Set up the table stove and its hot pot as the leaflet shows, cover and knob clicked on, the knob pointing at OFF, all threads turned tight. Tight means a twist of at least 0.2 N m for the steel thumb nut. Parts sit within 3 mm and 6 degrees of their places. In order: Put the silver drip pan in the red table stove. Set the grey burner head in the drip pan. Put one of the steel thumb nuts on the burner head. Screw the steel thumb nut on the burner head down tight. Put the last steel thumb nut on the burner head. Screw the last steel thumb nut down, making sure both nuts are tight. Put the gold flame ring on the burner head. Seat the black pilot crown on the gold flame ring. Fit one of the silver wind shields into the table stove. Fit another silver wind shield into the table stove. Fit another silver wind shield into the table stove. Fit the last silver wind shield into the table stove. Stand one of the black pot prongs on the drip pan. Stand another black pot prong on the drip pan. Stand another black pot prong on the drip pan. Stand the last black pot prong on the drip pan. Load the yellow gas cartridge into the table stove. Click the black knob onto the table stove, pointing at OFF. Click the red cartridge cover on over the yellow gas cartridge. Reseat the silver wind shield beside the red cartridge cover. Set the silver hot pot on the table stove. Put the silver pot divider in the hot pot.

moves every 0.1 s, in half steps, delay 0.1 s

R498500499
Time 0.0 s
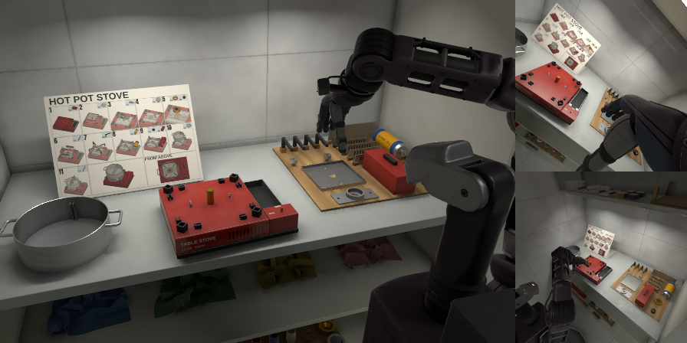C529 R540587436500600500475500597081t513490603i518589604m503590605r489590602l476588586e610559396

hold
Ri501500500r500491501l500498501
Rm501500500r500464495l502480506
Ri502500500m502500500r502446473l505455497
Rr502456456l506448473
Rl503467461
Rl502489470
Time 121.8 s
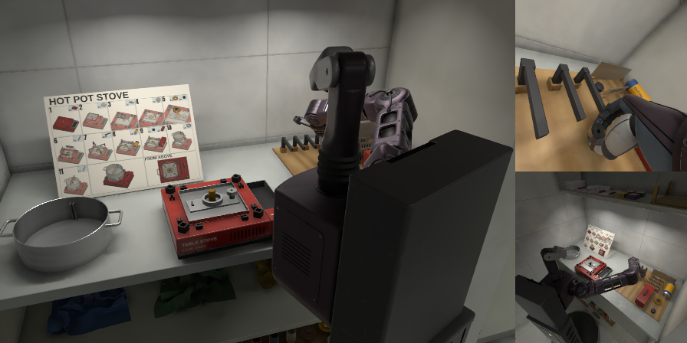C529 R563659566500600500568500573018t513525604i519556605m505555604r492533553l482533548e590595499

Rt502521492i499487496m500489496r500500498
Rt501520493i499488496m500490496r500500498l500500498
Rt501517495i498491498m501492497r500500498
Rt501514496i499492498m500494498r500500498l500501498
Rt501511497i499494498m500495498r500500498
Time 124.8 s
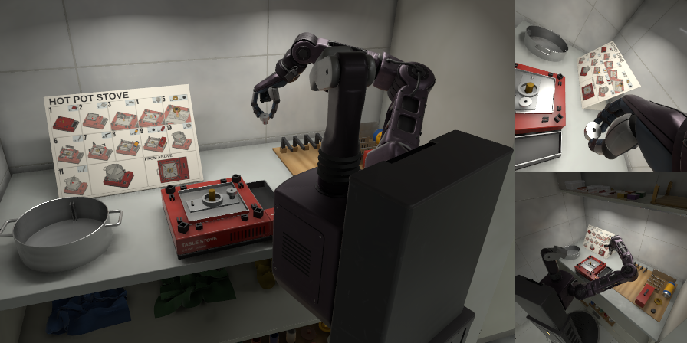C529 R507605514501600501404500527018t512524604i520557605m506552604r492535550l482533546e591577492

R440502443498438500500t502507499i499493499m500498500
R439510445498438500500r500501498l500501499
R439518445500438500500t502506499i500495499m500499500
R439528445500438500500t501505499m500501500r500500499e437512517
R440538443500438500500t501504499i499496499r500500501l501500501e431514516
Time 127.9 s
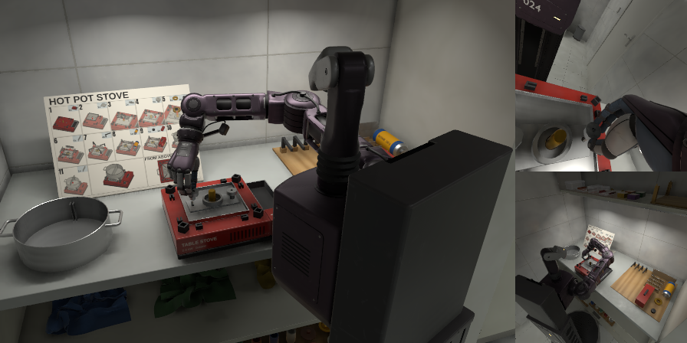C529 R463640475505600499474501403019t513523604i520557605m505552605r492534551l482534546e529595494

R492502501498500488500t500505499i500495499e467450465
R494500501499500490500e470460467
R496500501e481474477
hold
hold
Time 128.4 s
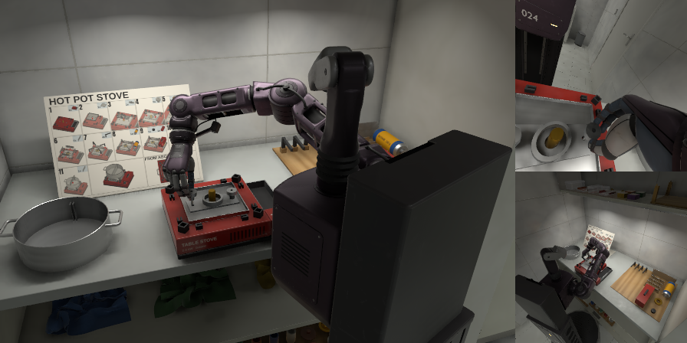C529 R462640475514599498474502403018t512523604i520556605m505552605r492534551l482534547e523587488

hold
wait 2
R501498496t502505499l500500499
hold
R501498496
hold
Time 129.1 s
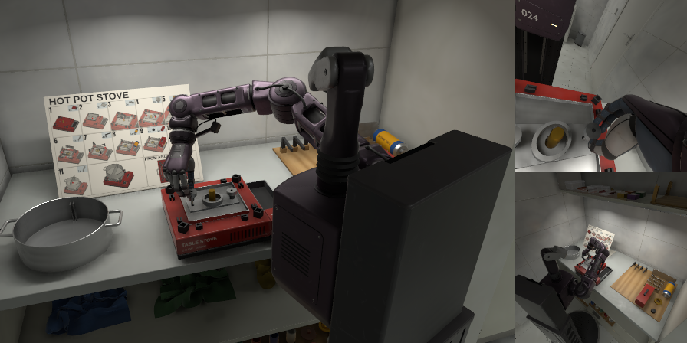C529 R462640475513599499474502403018t513523604i521556605m505552605r492534551l482534546e523586487

hold
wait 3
R500504498498500498500e493496493
R500510498499502496500e485494490
R498514498499500496500e487500490
R498514498e492508499
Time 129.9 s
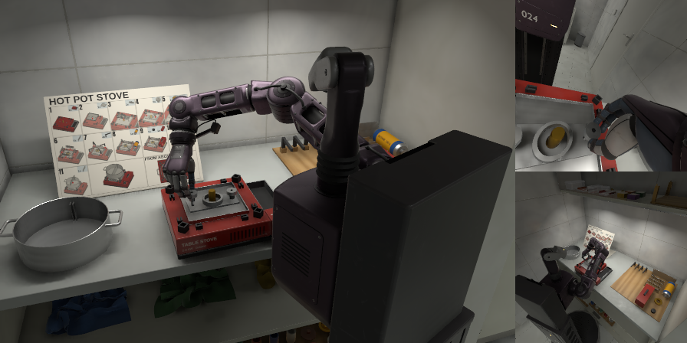C529 R462642475515599497474502404019t513523604i521556605m505552605r492534551l482534546e521586486

R500510500500500498500t502504500i499496499l501500501
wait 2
Rt501503499i499496499m500501500
R500500498t501502499i499497499
Rr500500501l500499501
Rt501502500
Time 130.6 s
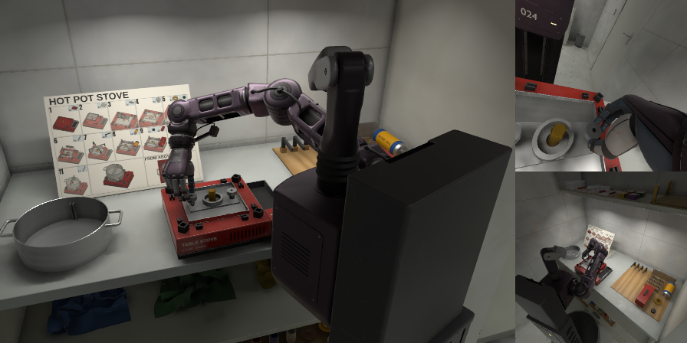C529 R462643475516599497474502403019t512523604i520556605m505552605r492534552l482533547e521587486

Rt501505499i500495499m500499500
Rt501506499r499500499l500500499
hold
Rt501505499i499495499
Rt501503500i499496500
Rt500501500i500499500
Rt500499500i500501500m500501500
Rt500497500i500503500m500504500
Rt500495500i500505500m500506500
Rt500493500i500506500m500509501r500500502l500500501
Rt500495500i500503500l500499502
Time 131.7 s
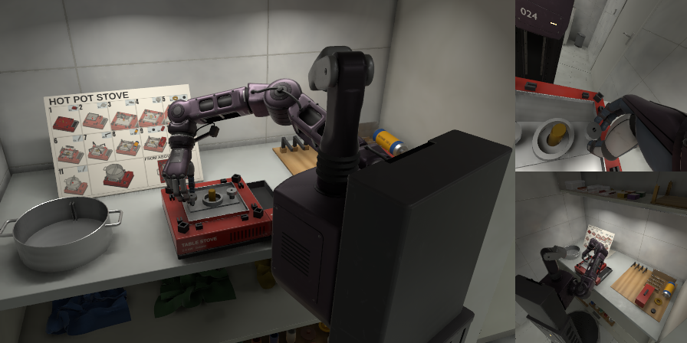C529 R462643475516599497474502403029t512518605i520562606m505558605r491534552l482533547e521587486

Rm500504500r500500503
Rl500500501
Rr500500502l501500501
hold
Rl500500501
R503500496501500504500
R511500496503504519500e544494529
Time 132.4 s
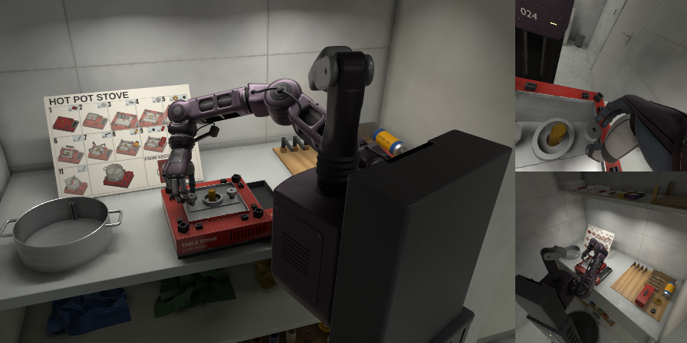C529 R462644475516599498474502403034t512516605i520563606m505562605r491534555l482532550e521586486

R517500494506506531500e574496545
R515498494504504527500
hold
hold
R498500498
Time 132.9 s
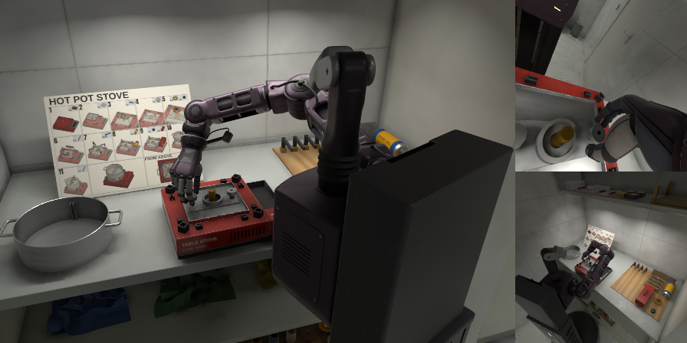C529 R464644475500600500471500404034t512516605i520563606m505562605r491534555l482533550e532586493

Rt500506500i499493499m500495500
hold
Ri500494500
Rt500501500i501500500m500500501
Rt501512497i499495499m500495499r500500499
Rt503529489i498486495m499486494r500500497l501501498
